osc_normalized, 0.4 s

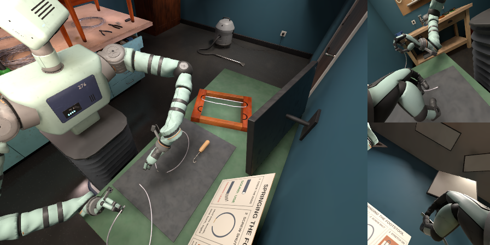R 468 -169 190, 96 29 -4, 4 0 100, 0, tips 15 31 92, 16 42 92, 5 38 53. L 385 38 109, -32 -6 -95, -17 99 0, 14, tips 14 -21 91, 14 -58 91, 5 -37 63. Base. Camera 725 -188 834, -37 54 -76, 82 57 1

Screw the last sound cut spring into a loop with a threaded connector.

[0.000, 0.000, 0.000, 0.000, 0.000, 0.000, 1.00, 0.000, 0.000, 0.000, 0.000, 0.000, 0.000, 0.000, 0.000, 0.000, 0.003, -0.114, -0.083, 0.000, 0.002, -0.111, 0.66, 0.000, 0.000, 0.000, 0.000, 0.000, 0.000, 0.000, 0.000, 0.000, 0.000, 0.000, 0.000]
